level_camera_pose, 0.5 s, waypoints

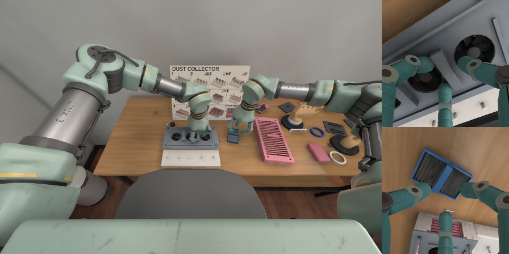R 232 509 387, 0 100 0, -25 0 -97, 41, tips 0 -28 147, 25 15 147, -24 14 147. L 32 525 357, 3 100 1, 100 -3 0, 34, tips 0 26 147, 21 -12 146, -22 -13 146. Base. Head 0 52. Camera 592, 0 79 61, 100 0 0
R558627347500600500475500403041t500500500i500500500m500500500 L508631339503600501600497500034t500500500i500500500m500500500 B500500500 E500500

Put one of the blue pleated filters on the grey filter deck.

R558640348500600500475500403039t500502500i498499500m502499500 L508631339503600500600497500037t500501500i501499501m497499502
